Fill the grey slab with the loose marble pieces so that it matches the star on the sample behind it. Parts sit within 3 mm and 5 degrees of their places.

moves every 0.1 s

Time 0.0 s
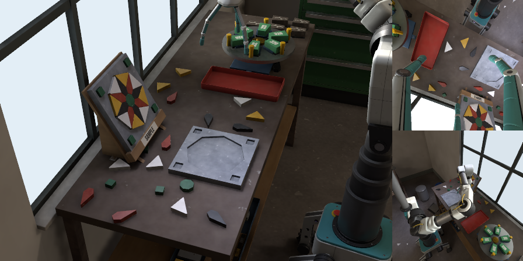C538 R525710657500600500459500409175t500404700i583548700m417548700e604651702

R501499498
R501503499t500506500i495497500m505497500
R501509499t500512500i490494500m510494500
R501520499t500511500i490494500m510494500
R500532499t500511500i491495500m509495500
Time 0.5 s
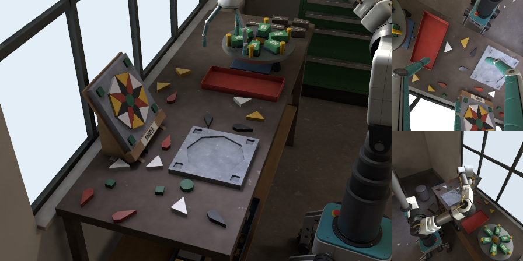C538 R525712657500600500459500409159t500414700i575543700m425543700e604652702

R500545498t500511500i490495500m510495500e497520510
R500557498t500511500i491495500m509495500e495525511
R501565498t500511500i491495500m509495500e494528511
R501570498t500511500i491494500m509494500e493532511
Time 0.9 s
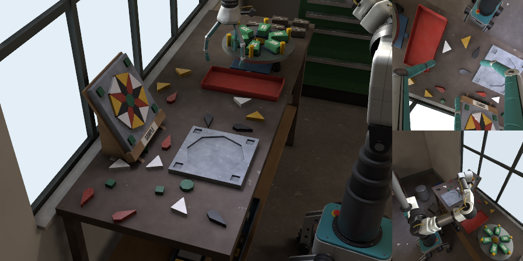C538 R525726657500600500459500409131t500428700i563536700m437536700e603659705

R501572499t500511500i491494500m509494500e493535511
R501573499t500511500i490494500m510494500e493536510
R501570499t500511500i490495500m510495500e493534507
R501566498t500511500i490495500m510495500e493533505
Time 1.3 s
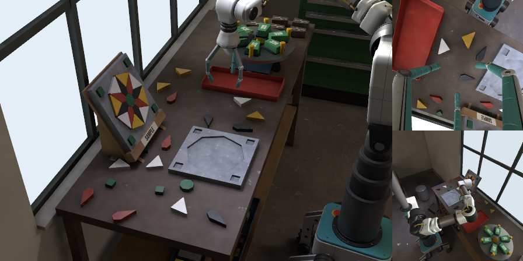C538 R525752657501600500459500409098t500446700i548528700m452528700e600669708

R501556498t500512500i490494500m510494500e494527503
R501544498t500512500i490494500m510494500e496523503
R501528498t500512500i490494500m510494500
R501515499t500505500i489494500m511494500
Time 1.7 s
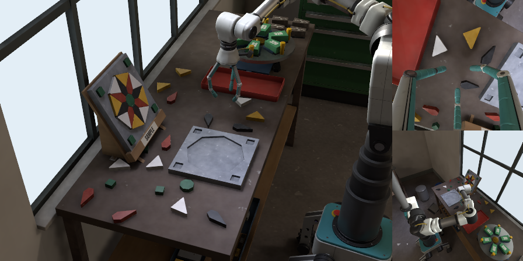C538 R525768657500600500459500409067t500462700i536521700m464521700e599677709

Rt500506500i495497500m505497500
Rt500501500i499499500m501499500
Rt500508498i493496498m507496498
Rt500501500i499499500m501499500
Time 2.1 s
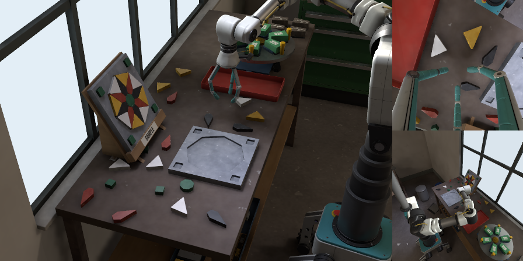C538 R525770657500600500459500409053t500468699i529516699m471516699e599678709

Rt500505499i494496499m506496499
Rt500498501i502501501m498501501
hold
R501497498
Rt500499500i501501500m499501500
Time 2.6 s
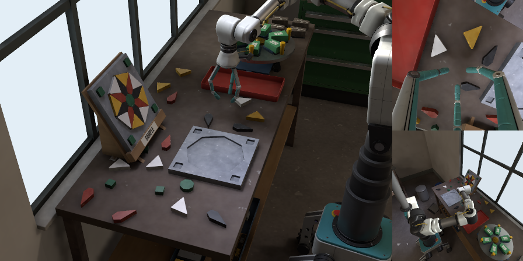C538 R525770657500600500459500409051t500468700i528516700m472516700e599678709

hold
hold
R500499498
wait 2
B501501501
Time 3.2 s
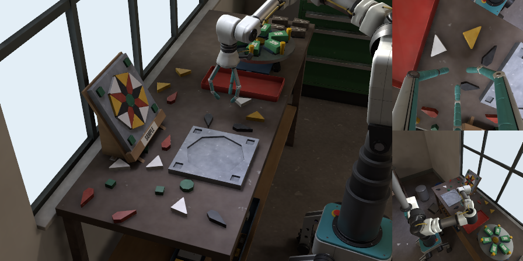C538 R525769657500600500459500409052t500467700i528516700m472516700e599678709

B506509505
B515522512
B523535519
B527542524
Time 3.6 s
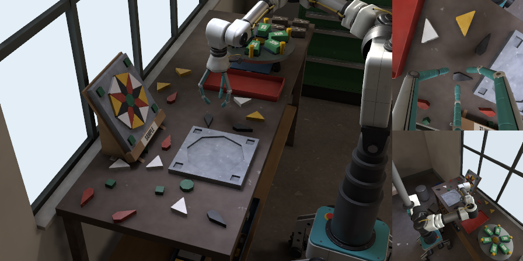C538 R512769646500600499463499407052t500467700i528516700m472516700e586678701

B526542524
B522533519
B513519511
hold
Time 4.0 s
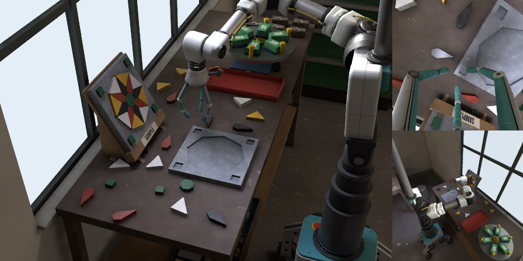C538 R497769627501600501467501405052t500467700i528516700m472516700e566677688

hold
hold
hold
hold
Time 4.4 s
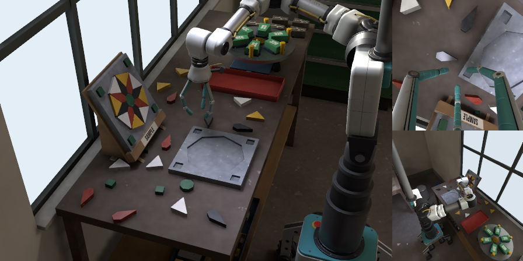C538 R499769632500600499467499406052t500467700i528516700m472516700e568678690

hold
hold
hold
hold
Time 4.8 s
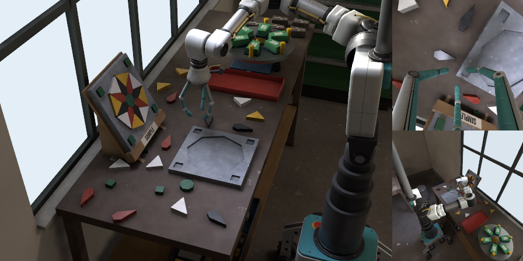C538 R498769630500600500467500405052t500467700i528516700m472516700e567678688

hold
R508500500t500501500i499500500m501500500
R516501499500502500500
R529502500500507500500
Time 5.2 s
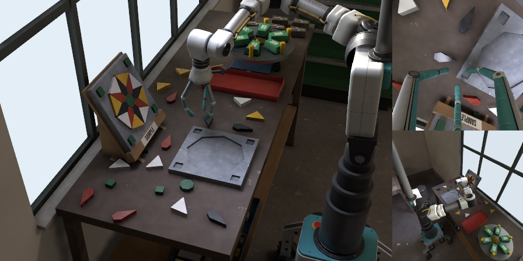C538 R501770630500600500466500406051t500468700i528516700m472516700e568678690

R541503501500513500500
R553505502500520500500e525497526
R560507502500525500500e528496527
R563509502500527500500e529496526
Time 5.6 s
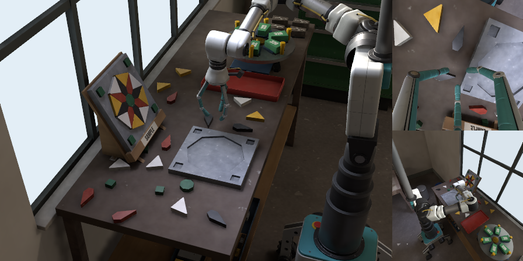C538 R517772631500600500447500415051t500468700i528516700m472516700e575676697

R561510502500527500500
R553513501500524499500
R542516500500519499500
R527518499500514499500
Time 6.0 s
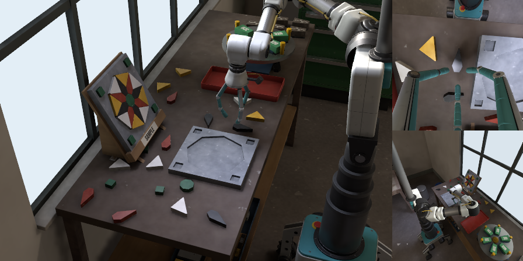C538 R533776632500600500428500431051t500468700i528516700m472516700e582677704

R515518499500510499500
R507513499500506500500
hold
hold
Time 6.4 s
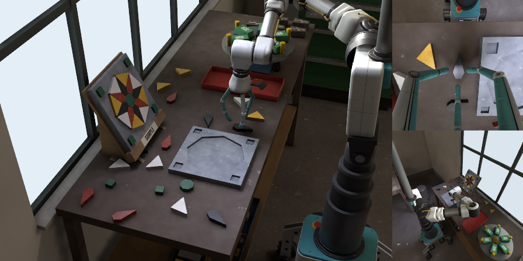C538 R535780632500600500423500436051t500468700i528516700m472516700e583680705

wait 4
R500499498
hold
hold
R500501498500501500500
R500502497
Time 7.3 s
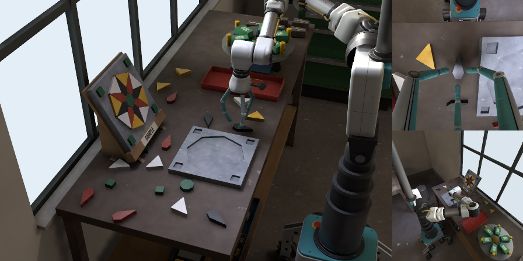C538 R535781632500600500423500436051t500468700i528516700m472516700e583680705

R500506497
R500508497
R500511498
R500512499
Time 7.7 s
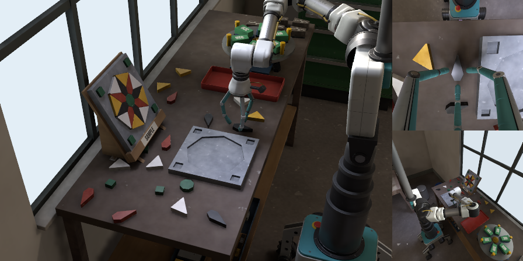C538 R535783631500600500423500437051t500468700i528516700m472516700e582681705

R501511499
R501509499
hold
hold
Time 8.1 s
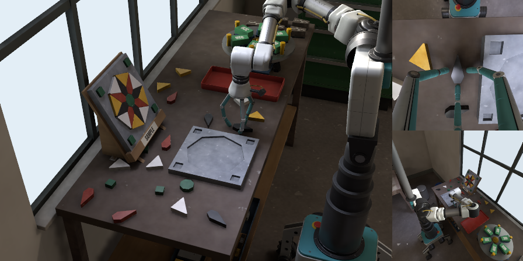C538 R535786632500600500423500437051t500468700i528516700m472516700e581684705

hold
Rt500503500i497498500m503498500
Rt500505500i495497500m505497500
Rt500505500
Rt500505500i495497500m505497500
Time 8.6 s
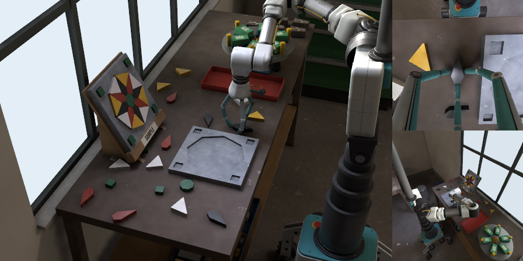C538 R535786631500600500423500437041t500473700i523514700m477514700e581684705

Rt500505500i496497500m504497500
Rt500505500i496497500m504497500
Rt500501500i499499500m501499500
Rt500505498i494496498m506496498
Rt500508497i490494496m510494496
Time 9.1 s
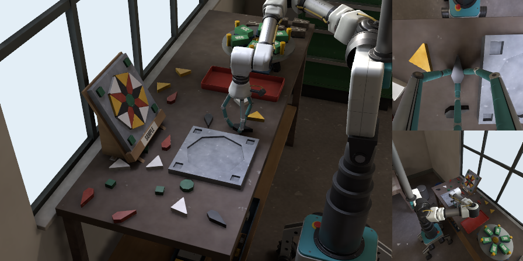C538 R535786631500600500423500437035t500476700i520512700m479512700e581684705

hold
Rt500507498i491495497m509495497
Rm508495498
hold
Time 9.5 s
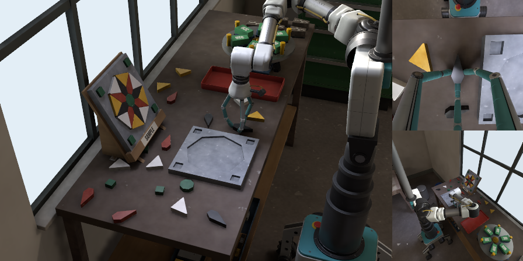C538 R535786632500600500423500437032t500478699i519512699m480512699e581684705

hold
R500493499
R500487498e503490501
R499479495
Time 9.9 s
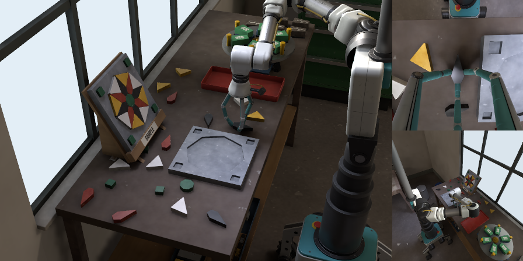C538 R535784631500600500423500437032t500478699i519512699m480512699e582683705

R498475490
R495475479
R492478469
R488484456
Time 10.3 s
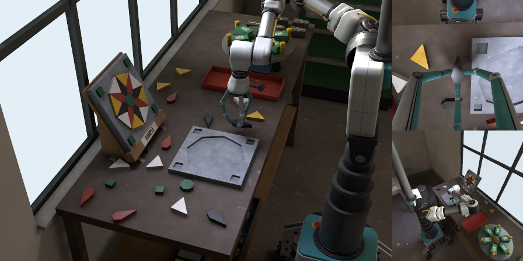C538 R533777625500600500423500437032t500478699i519512699m480512699e579678702

R485489445500499499500e462494460
R483494438e459495454
R482497435500498500500
R482499434i492494497m509495497
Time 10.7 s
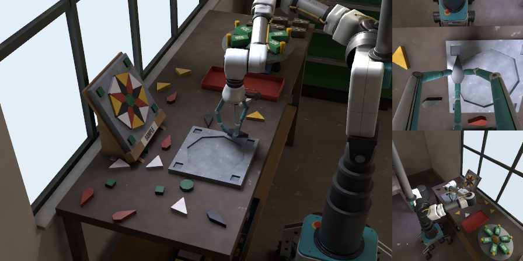C538 R528776607500600500423500436032t500478699i519512699m480512699e566676688

R483501436
R485502444
R488505454500499500500
R492508468
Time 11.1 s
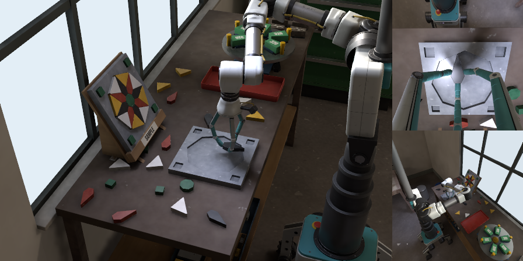C538 R523777590501600500424501435032t500478699i520512699m481512699e556678672

R496510479
R498508489
hold
hold
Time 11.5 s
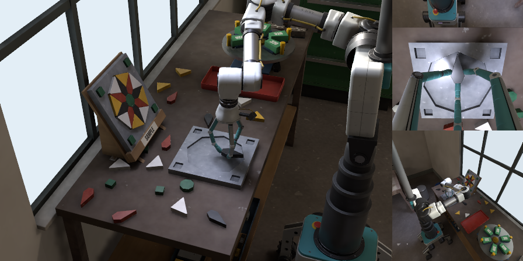C538 R522779586501600500424501434032t500478699i520511699m481512699e554681668

hold
hold
R501500499500501500500
R501500499500503500500
R501501499
